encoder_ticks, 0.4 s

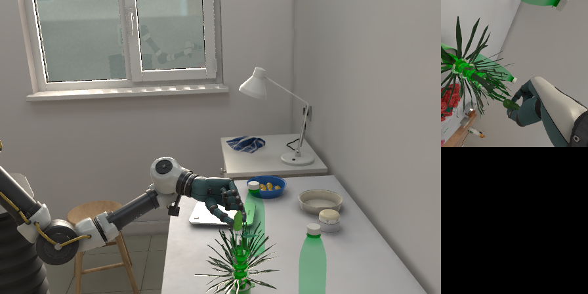R joints 27 17 85 -48 -64 -24, 544 -516 242, -9 -97 -24, 99 -8 -6, 6, tips 16 33 124, 15 63 125, 7 45 63, -10 43 56, -22 42 51. Torso joints 326. Camera 55 -1317 726, 47 83 -31, 86 -50 -4
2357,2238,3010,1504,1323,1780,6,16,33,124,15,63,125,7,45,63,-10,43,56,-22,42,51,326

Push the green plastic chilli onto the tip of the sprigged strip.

2350,2238,3004,1498,1331,1792,0,17,51,118,18,45,119,7,45,63,-10,43,56,-22,42,51,326
